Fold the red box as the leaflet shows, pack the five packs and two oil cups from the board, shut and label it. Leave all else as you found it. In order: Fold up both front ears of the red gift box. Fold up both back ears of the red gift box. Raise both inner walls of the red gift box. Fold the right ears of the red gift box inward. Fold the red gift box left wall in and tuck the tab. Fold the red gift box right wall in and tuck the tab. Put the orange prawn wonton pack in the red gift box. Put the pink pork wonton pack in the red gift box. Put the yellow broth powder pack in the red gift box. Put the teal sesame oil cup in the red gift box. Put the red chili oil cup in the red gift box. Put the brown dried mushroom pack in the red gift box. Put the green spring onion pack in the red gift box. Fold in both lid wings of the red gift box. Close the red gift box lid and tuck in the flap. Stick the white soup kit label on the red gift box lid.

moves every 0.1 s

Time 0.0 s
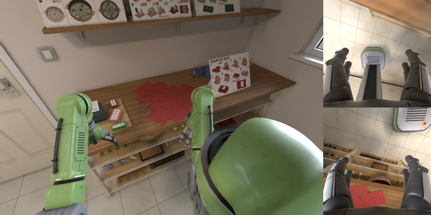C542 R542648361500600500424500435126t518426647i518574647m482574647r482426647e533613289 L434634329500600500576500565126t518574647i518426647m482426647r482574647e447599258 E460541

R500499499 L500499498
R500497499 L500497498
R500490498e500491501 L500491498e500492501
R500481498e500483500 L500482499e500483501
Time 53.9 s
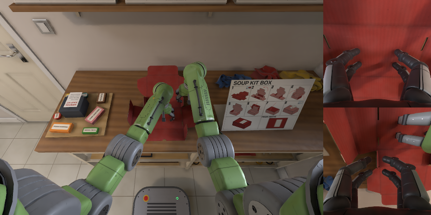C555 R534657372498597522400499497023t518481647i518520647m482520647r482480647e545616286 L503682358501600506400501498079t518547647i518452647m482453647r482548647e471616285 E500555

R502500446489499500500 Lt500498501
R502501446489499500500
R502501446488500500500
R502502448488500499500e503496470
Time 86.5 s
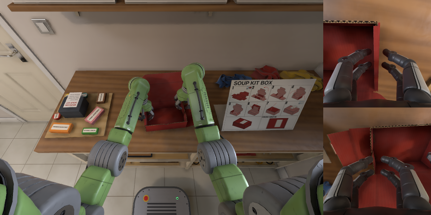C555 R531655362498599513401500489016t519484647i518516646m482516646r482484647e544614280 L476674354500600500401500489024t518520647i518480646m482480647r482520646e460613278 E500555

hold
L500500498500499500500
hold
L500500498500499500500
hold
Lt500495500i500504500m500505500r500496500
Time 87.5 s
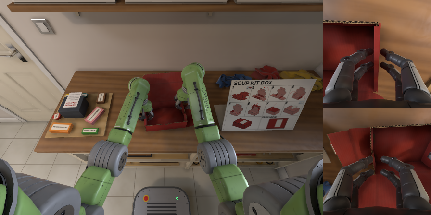C555 R531655361498599513401500489016t519484647i518516646m482516646r482484647e544614280 L476674353500600500401500487013t518513647i518484646m482486647r482515646e460613277 E500555

Lt500495500i500504500m500505500r500496500
Lt500495500i500504500m500500499r500496500
Lt500500499i500504500m500499499r500496500
Lt500501499i500499500r500495500
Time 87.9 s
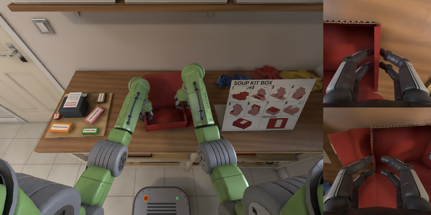C555 R531655362498599513401500489016t519484647i518516646m482516646r482484647e544614280 L476674353500600500401500487007t518510647i518487647m482486647r482511647e460613278 E500555

Lt500494498i500506498m500507498r500495498
Lt500485494i500518491m500519492r500483491
Lt500479490i500529484m500529485r500473484
Lt500478488i500532482m500532482r500471482
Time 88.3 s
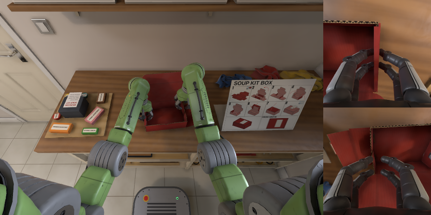C555 R531655362498599513401500489016t519484647i518516646m482516646r482484647e544614280 L476675353500600500401500487004t518508646i518488646m482489646r482508646e460613277 E500555

Li500531482m500531482
hold
Lt500478488
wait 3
L500498498
hold
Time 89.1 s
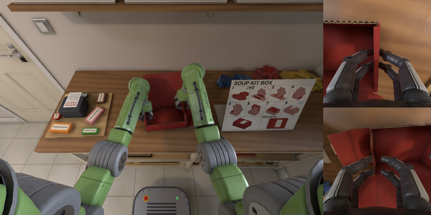C556 R531655361498599513401500489016t519484647i518516646m482516646r482484647e544614280 L476674353500600500401500487003t518508646i518489646m482489646r482508646e460613277 E500555

L500498499
hold
hold
R496499498t500497500i500503500m500503500r500497500 L495500499
R490499498499501500500t500491500i500508500m500509500r500492500 L489499500501501500500
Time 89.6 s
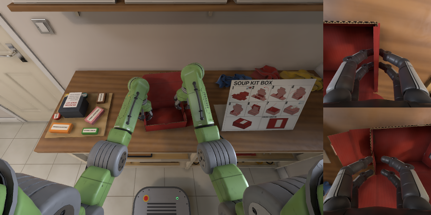C556 R530655361498599513401500489020t519482647i518518646m482517646r482482647e544614280 L475674353500600500401500488003t518508646i518489646m482489646r482508646e460613277 E500555

R482499496499502500500t500489500i500511500m500511500r500489500 L480499500501502500500
R475499496499502500500 L473499501500503500500
R470499495499503500500 L468499502500503500500
R468499495498503500500m500502500 L466499502500504500500
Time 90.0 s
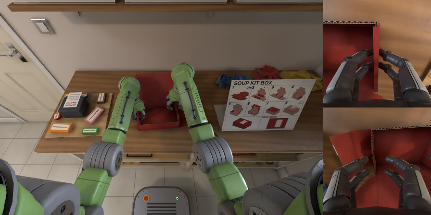C555 R521655360499599511400500492039t519473647i518527647m482527647r482473647e541612281 L466674354500600500400500491003t518508646i518489646m482489646r482508646e456613277 E500555

R468500495498503500500 L466499502500504500500
R469499495498503500500 L466499502500503500500t500478487r500472483
R471499495499503500500 L467499502501503500500
R473499495499503501500 L470499502501503500500
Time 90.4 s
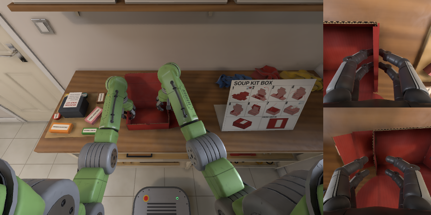C556 R507655358500600509400500497039t519472647i518528647m482528647r482472647e536609282 L450674355501600500400501497003t519508646i518489646m482489646r482508646e452614277 E500555

R479500495499502501500 L477499501
R486499497 L485498501500502501500t500483491i500524488m500524488r500478489
R494499498 L493499499t500494498i500509497m500509497r500492497
Lt500501500i500499500m500499500r500501500
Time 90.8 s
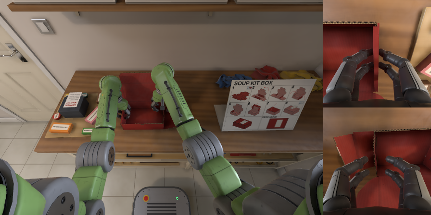C556 R502655357500600508400500499039t519472647i518528647m482528647r482472647e533608283 L445674356501600500400501499005t519509646i518488647m482488646r482509646e450614278 E500555

R501499499 Lt500501500
Lt500501499i500499499m500499499r500501499
Lt500502499i500499499m500498499r500501499
Lt500507500i500495500m500495500r500506500
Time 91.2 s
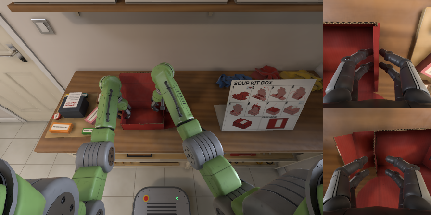C555 R502655357499600508400500499039t519472647i518528647m482528647r482472647e533608283 L445674356500600500400500499010t519511646i518485646m482486646r482512646e450614278 E500555

Lt500511500i500490500m500491500r500510500
Lt500508501i500493501m500493501r500508501
Li500497500m500497500
L501498499
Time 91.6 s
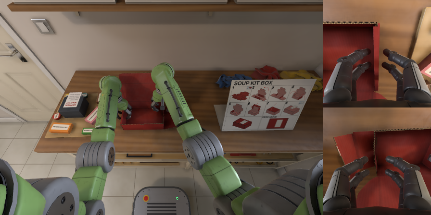C555 R502655357499600508400500499039t519472647i518528647m482528647r482472647e533608283 L445674356500600500400500499027t519521647i518478647m482479646r482520646e450614278 E500555

L501494499i500501500r500501500
L501487499500500499500
L500477499500500498500
L501469498500500497500
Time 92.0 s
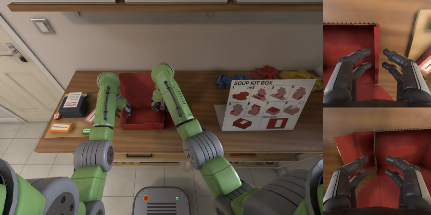C556 R502655357499600508400500499039t519472647i518528647m482528647r482472647e533608283 L445667356502600500400502499026t519521647i518479646m482479646r482521646e450612278 E500555

L506469494500500497500
L510474491500500497500
L512483490500500497500
L511490492500500497500
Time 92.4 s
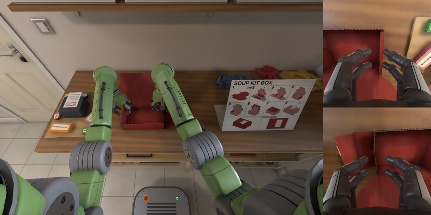C555 R502655357499600508400500499039t519472647i518528647m482528647r482472647e533608283 L449658353506600501400506499026t519521647i518479646m482479646r482521646e450607276 E500555

L507496494
hold
hold
hold
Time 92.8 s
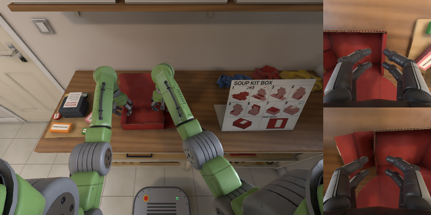C555 R502655357499600508400500499039t519472647i518528647m482528647r482472647e533608283 L450658352507600501400507499026t519521647i518479646m482479646r482521646e450607275 E500555

hold
hold
R501498497
R501497496 L501500499
hold
